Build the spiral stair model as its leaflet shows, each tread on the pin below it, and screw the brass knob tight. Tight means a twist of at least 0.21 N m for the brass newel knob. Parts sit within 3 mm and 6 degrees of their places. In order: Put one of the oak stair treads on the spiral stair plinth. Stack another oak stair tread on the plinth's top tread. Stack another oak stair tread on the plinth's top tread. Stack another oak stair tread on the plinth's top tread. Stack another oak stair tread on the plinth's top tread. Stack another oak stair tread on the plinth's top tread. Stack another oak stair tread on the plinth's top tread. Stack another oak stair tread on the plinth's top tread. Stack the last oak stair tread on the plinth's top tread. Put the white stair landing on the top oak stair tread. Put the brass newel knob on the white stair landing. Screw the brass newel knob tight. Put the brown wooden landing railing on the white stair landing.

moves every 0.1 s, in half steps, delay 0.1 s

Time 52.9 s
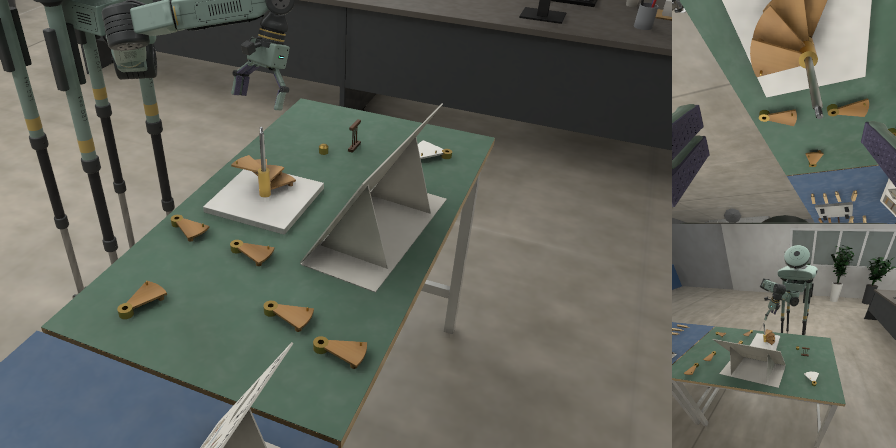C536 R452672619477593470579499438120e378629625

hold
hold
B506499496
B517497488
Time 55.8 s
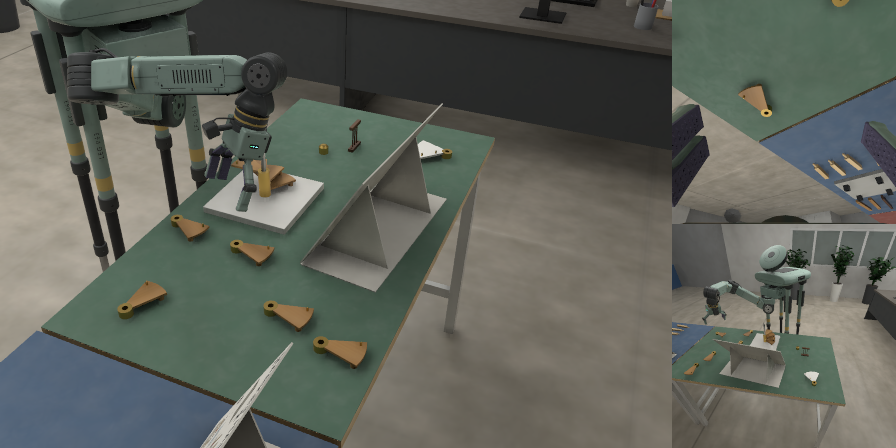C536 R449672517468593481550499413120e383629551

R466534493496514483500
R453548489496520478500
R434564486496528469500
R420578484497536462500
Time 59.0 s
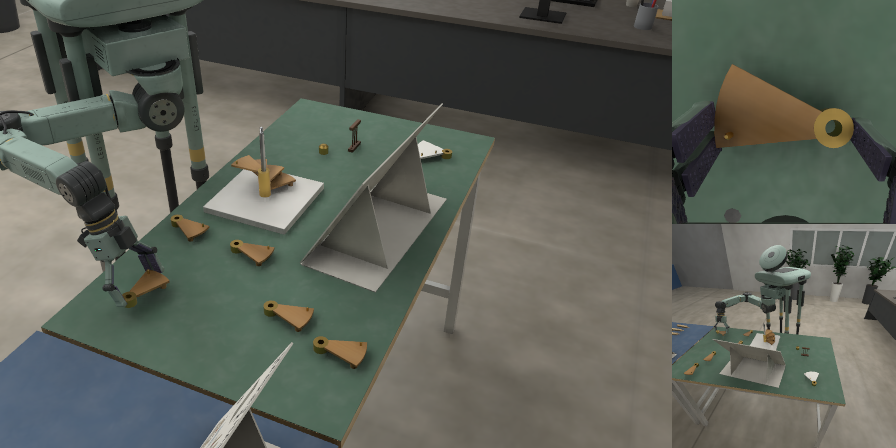C536 R400725512532594487467498405104e312677579

R549436594499444516500
R556438605501436517500
R559440611503432514500
R557440612505432510500
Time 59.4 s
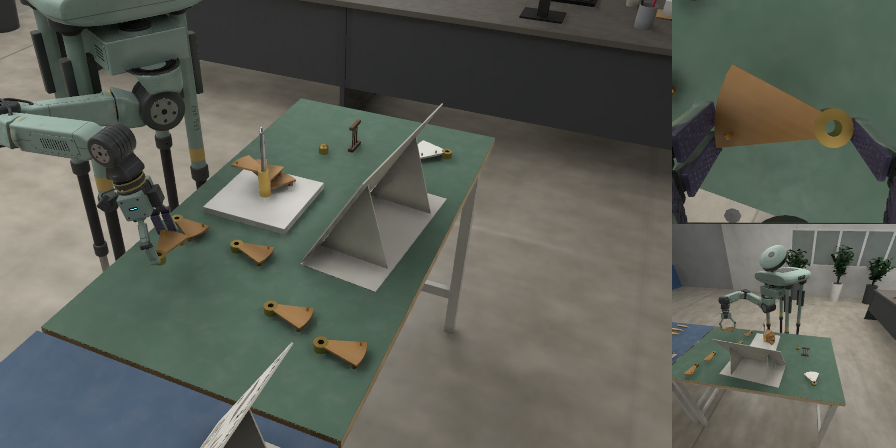C536 R410712532525597498509496400104e315667575

R556442611505432510500e545470454
R556440614507430507500
R556440611509432505500
R554438609510434501500
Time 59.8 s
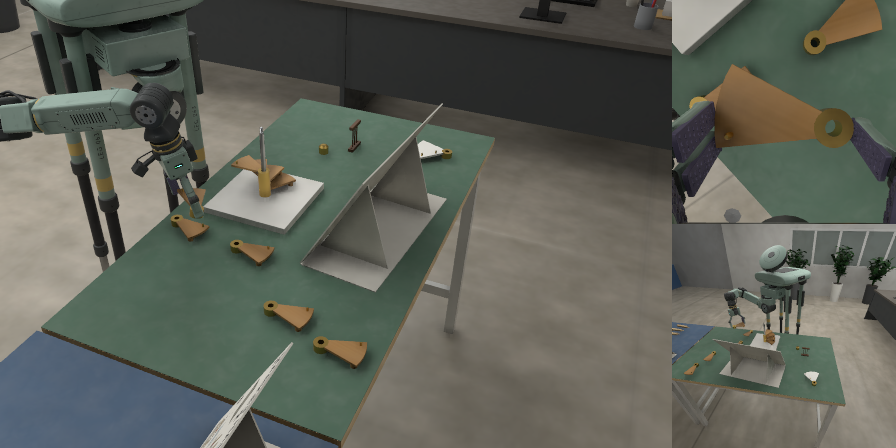C536 R422699555516598512555501417104e324660566

R556438614510432498500
R554440612511434497500e588482440
R553440611513434495500
R553442611515434492500
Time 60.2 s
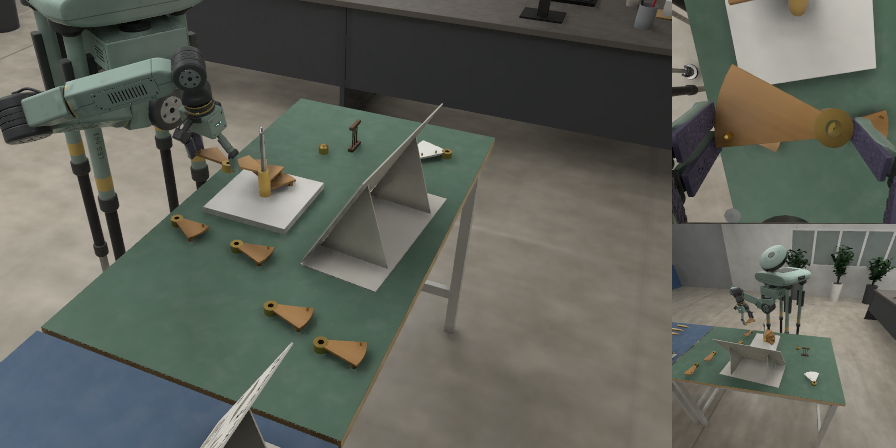C536 R433686579507597523588505453104e340653555

R551446607515438492500
R545456596515446492500
R536472576514456491500
R523492551510472493500e560514479
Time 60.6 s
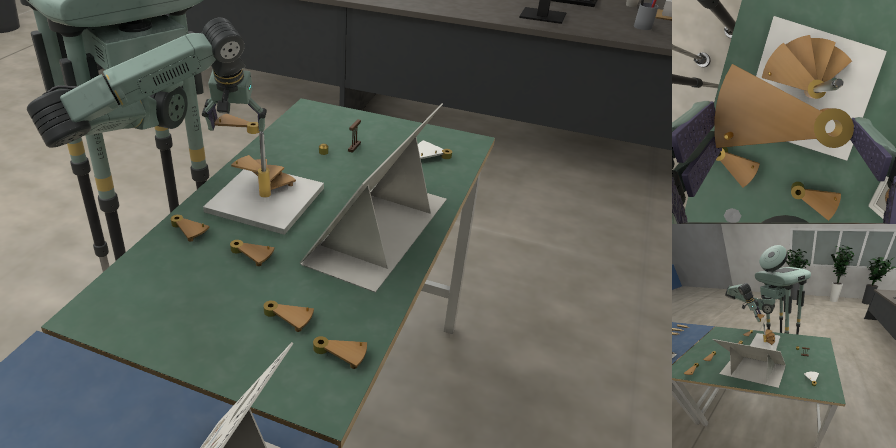C536 R443676600499594534600503494104e363648545

R514506529507484495500e535516486
R508508512
R503502503501498499500
hold
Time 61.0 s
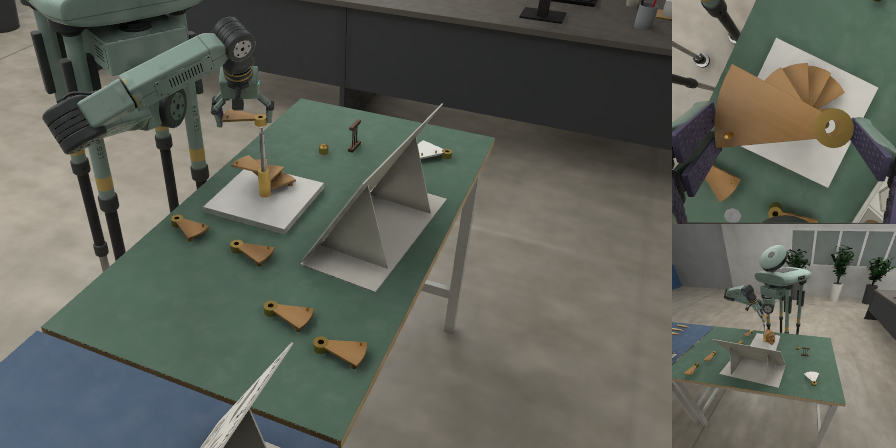C536 R446677606498593537600500505104e372650542

hold
R500510500503500500500
R501522499
R501528499
R500532500
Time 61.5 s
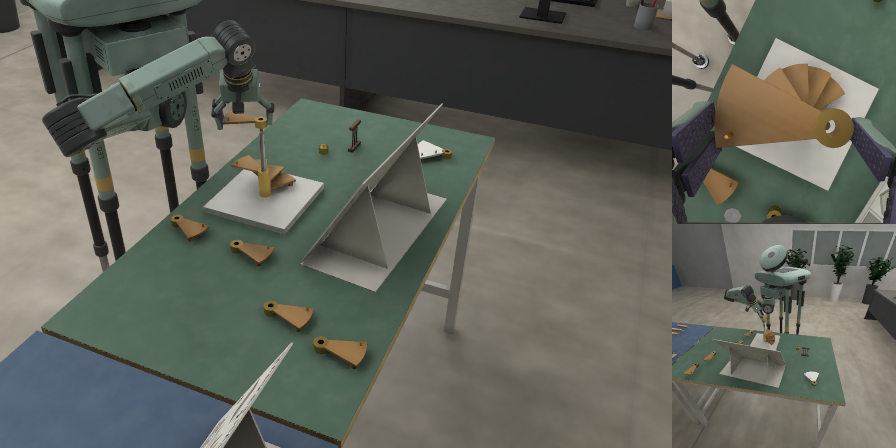C536 R446679606498592538600500505104e372652542

R499544499
R499558499
R500580500e494542492
R500596500e494550492
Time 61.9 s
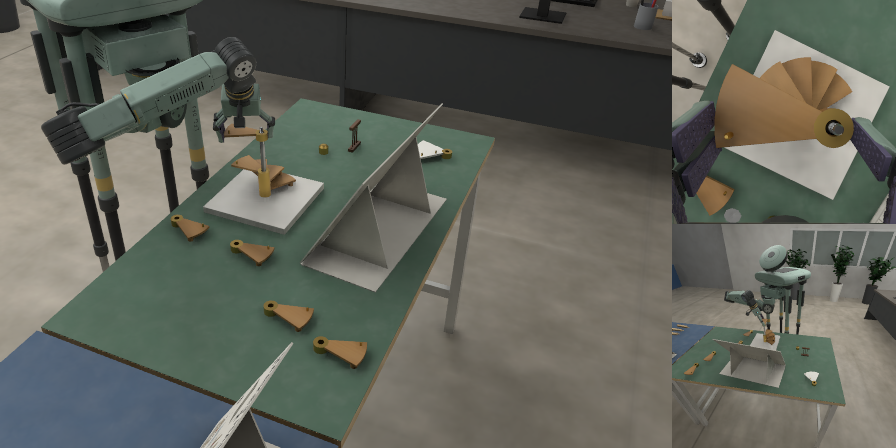C536 R446689605498592539600500505104e370656541

R500584500e494542495
R500560500
R500540500
R499526499
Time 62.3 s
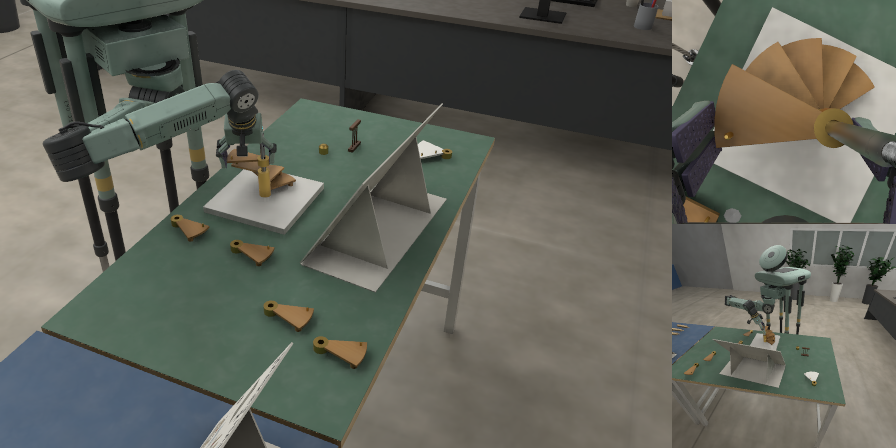C536 R446706606498592539600500505104e369665539

R500512500
hold
R500502500
hold
